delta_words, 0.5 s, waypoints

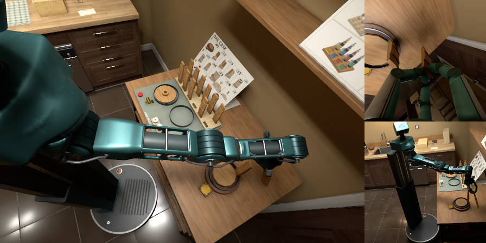R 443 691 189, 41 89 -20, 65 -44 -62, 4, tips 0 -7 148, 15 9 152, -6 3 150. Base. Camera 925, 10 86 49, 99 -12 0

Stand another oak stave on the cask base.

R left 43 up 2 near 24 tipaway 14 cw 32 tipleft 11 open 15t500515490i467481475m525485477 B500500500
